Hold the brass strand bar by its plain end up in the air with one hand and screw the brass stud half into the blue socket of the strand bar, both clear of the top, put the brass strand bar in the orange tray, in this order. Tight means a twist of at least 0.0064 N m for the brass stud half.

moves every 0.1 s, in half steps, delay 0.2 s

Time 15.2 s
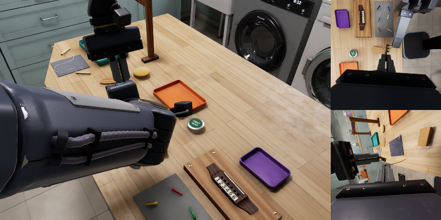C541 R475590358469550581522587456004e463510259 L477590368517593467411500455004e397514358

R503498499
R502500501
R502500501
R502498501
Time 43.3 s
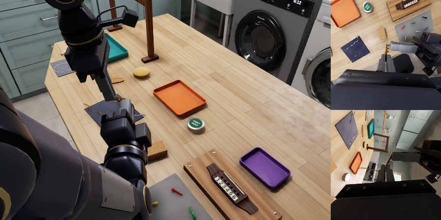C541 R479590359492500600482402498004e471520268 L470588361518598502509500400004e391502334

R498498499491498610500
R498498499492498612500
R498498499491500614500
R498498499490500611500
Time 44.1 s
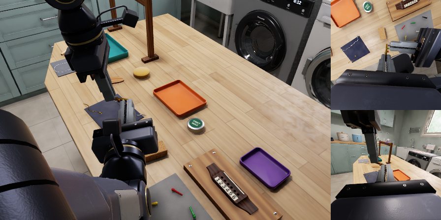C541 R479590359492500600599490508004e479524259 L470588361517598502509500400004e391502334

R498498499491498610500
R497498501491500614500
R498498499490500611500
R497498498490498611500
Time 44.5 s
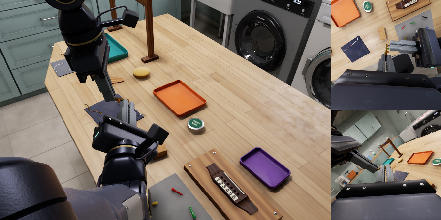C541 R479590359491499600574567507004e482527255 L470588361517598502508500400004e391502334

R497498498491498610500
R497498501490500611500
R497498501492500612500
R497498498492500612500
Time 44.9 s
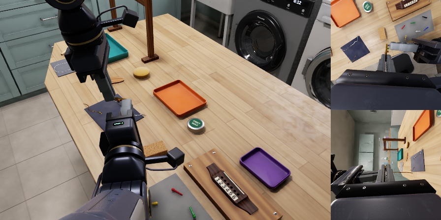C541 R479590359491500600501600500004e485531250 L470588361517598502508500400004e391502334

R497498498491498610500
R497498498491498610500
R497498501491498610500
R498498499491500605500
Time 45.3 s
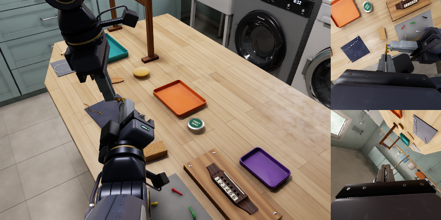C541 R479590359491500600427568494004e489535245 L470588361517598502508500400004e391502334

R498498499495500566500
hold
hold
hold
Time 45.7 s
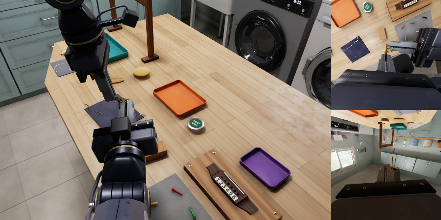C541 R479590359492499600401514492004e492540241 L470588361517598502508500400004e391502334

R498498499500500500510
R498498499500500500508
hold
hold
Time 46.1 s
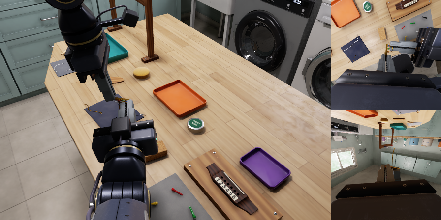C541 R479590359492500600401513492004e492541241 L470588361518598502508500400004e391502334

R496498500501500487500
R496498500505500446500
R497498501509500406500
R498500499510500389500e483468527
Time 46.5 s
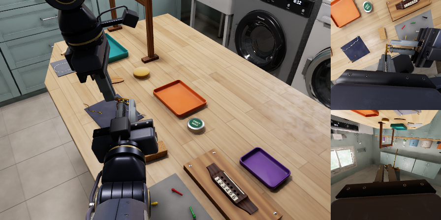C541 R479590359492500600403522492012e492540241 L470588361517598502509500400004e391502334

R498500499508502388500
R497498501510502389500
R497498501510500389500
R498498499509500386500
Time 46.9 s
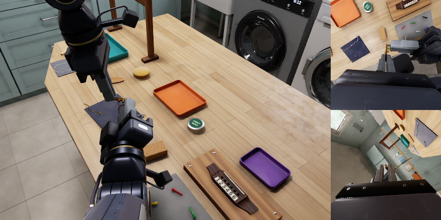C541 R479590359491500600448585496012e488534246 L470588361517598502509500400004e391502334

R498498499510502389500
R497500501509502390500
R497500501510502389500
R497498501509500386500
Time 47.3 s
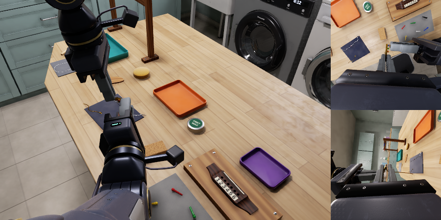C541 R479590359491499600528596503012e485530250 L470588361517598502509500400004e391502334

R498498499508500388500
R498498499510500389500
R497500498510500389500
R497498501510500389500
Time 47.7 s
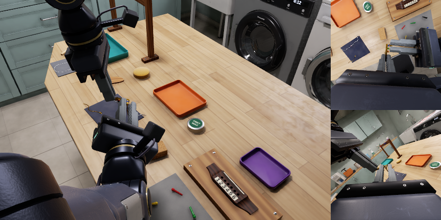C541 R479590359491500600590543508012e482527255 L470588361517598502509500400004e391502334

R497498501510502389500
R498498499510502389500
R498500499509500390500e480488528
R498498499509500390500
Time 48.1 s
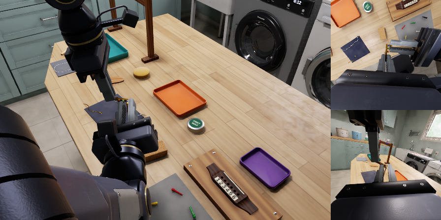C541 R479590359492499600592462508012e478524259 L470588361517598502509500400004e391502334

R497498501510500389500
R498498499510500389500
R498500499510500389500
R497498501510502389500
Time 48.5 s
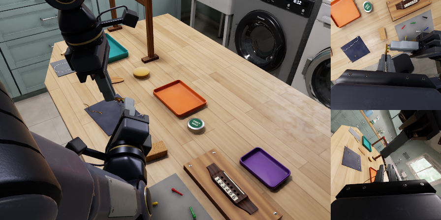C541 R479590359491499600535406503012e474521265 L470588361517598502509500400004e391502334

R497500501509502390500
R497500498509500390500
R498498499507500401500
R498498499505500441500
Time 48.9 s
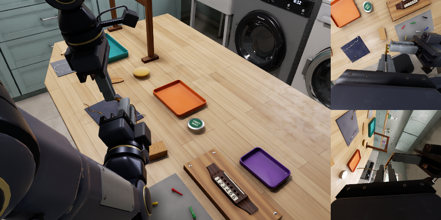C541 R479590359491500600455411496012e470520269 L470588361517598502509500400004e391502334

hold
hold
R498498499500502500488
hold
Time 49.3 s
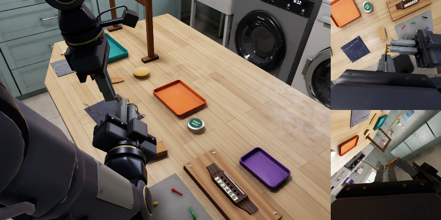C541 R479590359491499600426433493012e468519272 L470588361517598502509500400004e391502334

R497498501500500500500
hold
hold
hold
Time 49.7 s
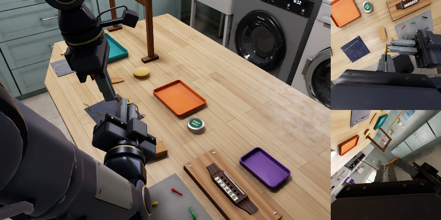C541 R479590359492499600426433493012e468519272 L470588361517598502509500400004e391502334

hold
hold
R498498499499500513500
R498498499496500553500e506502494
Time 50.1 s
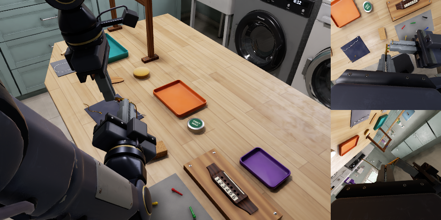C541 R479590359491499600426433493004e468519272 L470588361517598502508500400004e391502334

R498498499492500587500
R498498499492498601500
R499498497492498604500
R498500499491500605500
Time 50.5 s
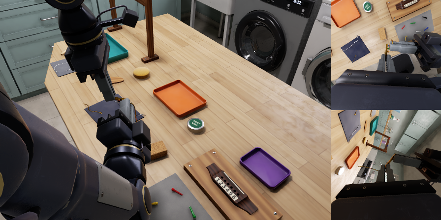C541 R479590359492500600463407497004e469520270 L470588361518598502509500400004e391502334

R498500499491500605500
R498498499492500604500
R498498499491500603500
R498498499490498604500
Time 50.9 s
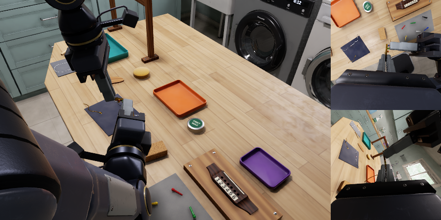C541 R479590359491499600539408503004e474521265 L470588361517598502509500400004e391502334

R498498499491498607500
R498498499493500606500e515512485
R497500498491500605500
R497500498491500607500
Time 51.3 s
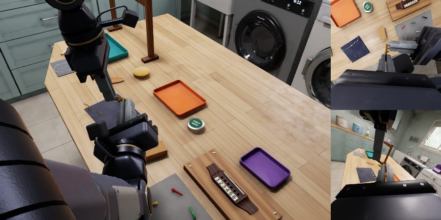C541 R479590359491500600592462508004e478523260 L470588361517598502509500400004e391502334

R498498499492500604500
R498498499492500604500
R498498499491498607500
R497498498491498605500
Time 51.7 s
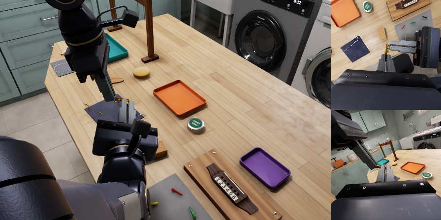C541 R479590359492499600592539508004e481526256 L470588361517598502508500400004e391502334

R497500498491500605500
R497500498491500605500
R498498499492498592500
R498498499497498551500
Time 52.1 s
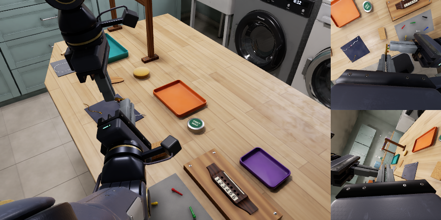C541 R479590359492500600537593503004e484529252 L470588361517599502508500400004e391502334

hold
R496498500499500502500
hold
hold
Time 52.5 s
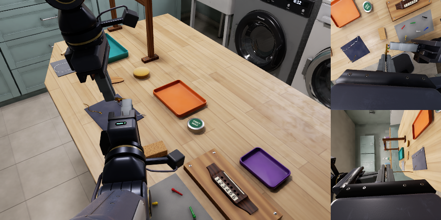C541 R479590359491499600505600501004e486532249 L470588361517598502508500400004e391502334

R497498498499500527504
R497498498497500555500e507508495
R497498498495500566500
R497498501496498564500
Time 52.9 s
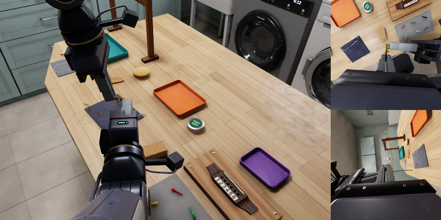C541 R479590359492500600491600500004e486532249 L470588361517598501508500400004e391502334

R498498499495498566500
R497498498495500566500
R497498498495500566500
R496498500495498566500
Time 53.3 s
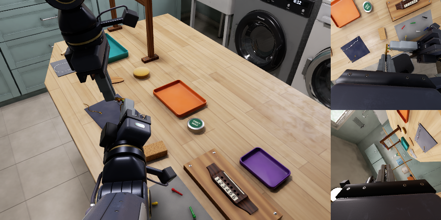C541 R479590359491500600445583496004e488534247 L470588361517598502508500400004e391502334

R498498499495498566500
R498498499499500497500
hold
hold
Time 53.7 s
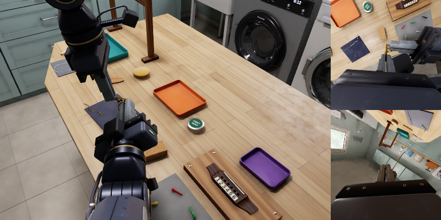C541 R479590359491499600415552493004e490537244 L470588361517598502508500400004e391502334

hold
hold
hold
R497498501500500521500
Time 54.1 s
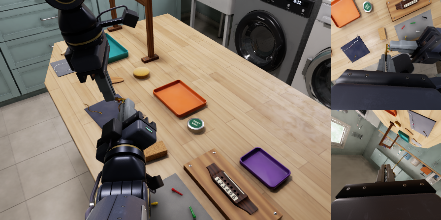C541 R479590359491500600423563493004e489536244 L470588361517598502508500400004e391502334

R497498501497500542511
R498498499496500544500
R497498498498500536500 L497498498
R497500498499500531500
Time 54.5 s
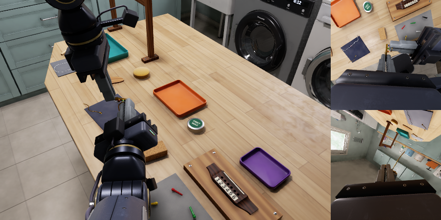C541 R479590359492500600412547493004e490537243 L470588361517598502509500400004e391502334

R498500499497500530500
R498498499497500530500
R498498499498500529500
R497500501499498518500
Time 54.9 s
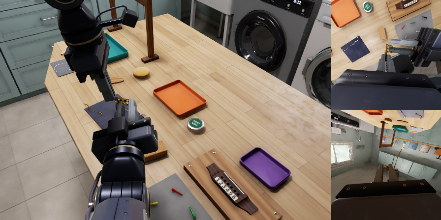C541 R479590359492500600403525492015e491539242 L470588361517598502509500400004e391501334

hold
R498498499500500500500
hold
hold
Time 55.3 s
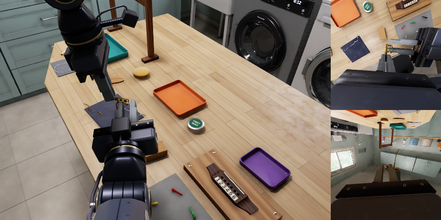C541 R479590359491499600401514491015e492541241 L470588361517598502509500400004e391501334

hold
hold
hold
hold
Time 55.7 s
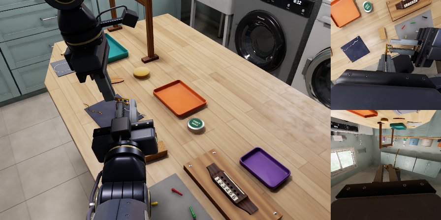C541 R479590359491499600401514492015e492541241 L470588361517598502509500400004e391501334

hold
hold
hold
hold
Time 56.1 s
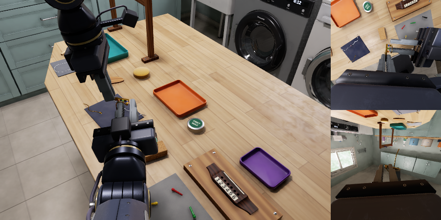C541 R479590359491499600401514492015e492541241 L470588361517598502509500400004e391501334

hold
hold
hold
hold
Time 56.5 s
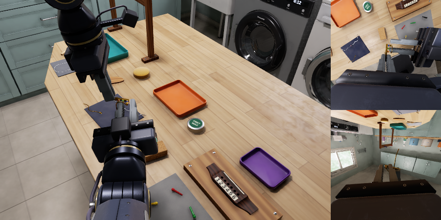C541 R479590359491499600401514492015e492541241 L470588361517598502509500400004e391501334

hold
hold
hold
hold
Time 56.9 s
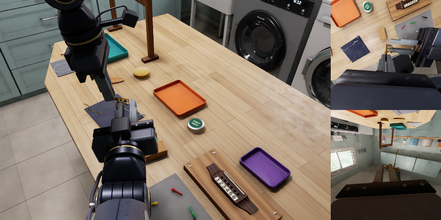C541 R479590359491499600401514492015e492541241 L470588361517598502509500400004e391501334

hold
hold
hold
R498498495
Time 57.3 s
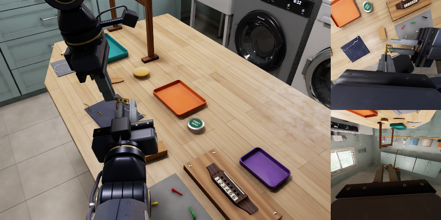C541 R479590359491499600401514492015e492541241 L470588361517598502509500400004e391501334

R498498487501500498500
R500498475501500489500
R500500463501500478500
R502500448504500456500
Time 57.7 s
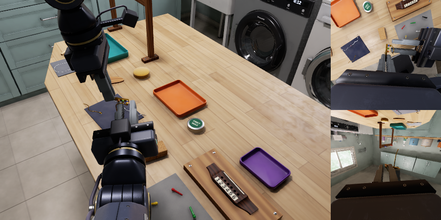C541 R479590357491499600402515492015e492540240 L470588361517598502509500400004e391501334

R503498437506500437500 L499500502
R502498444505500441500 L507504513501498498500
R500500459504500456500 L516510529503496495500
R498500478502500476500 L530520553503492490500
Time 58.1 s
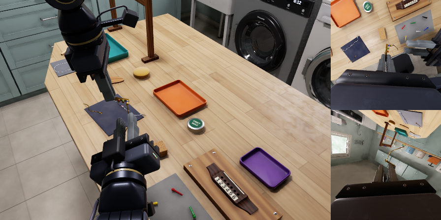C541 R480590346491499600413549493015e489536233 L471588361517598502509500400004e391502334

R499498493500500491500 L542526572502490488500
L549532585503488486500
L551532588505488482500
L555532590505486482500
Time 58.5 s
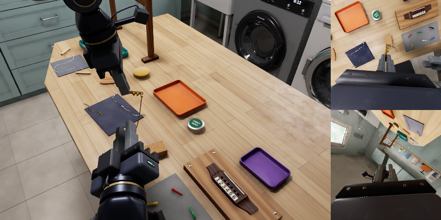C541 R481590342491500600422562494015e487533230 L478593374523597505515501401004e397506338

L553532589505486482500
L553534589505488482500
L555532590505488482500
L555532590504488481500
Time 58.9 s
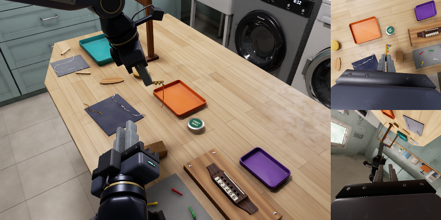C541 R481590342491500600422562494015e487533230 L490600393534593511525502403004e407515346

L555534590504488481500
L551536586503488483500
L546542578503490486500
L533558560503494490500
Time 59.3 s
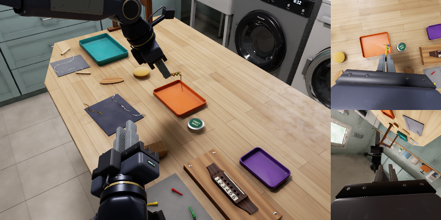C541 R481590342491500600422562493015e487533230 L502608412544588517533501406004e415529357

L518572538501498494500
L506578522
L497576514
L494568510
